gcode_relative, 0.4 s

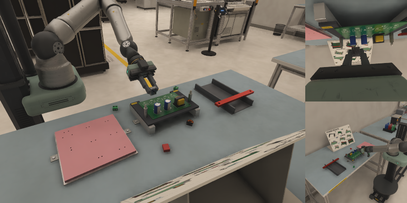R 340 -339 109, 0 -90 -43, 100 0 0, 23. Base. Camera 30 -851 460, 43 70 -56, 86 -51 2

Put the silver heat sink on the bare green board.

G91 G1 X8.2 Y9.6 Z-30.3 A-4.5 B-0.2 C-0.1 S16.8
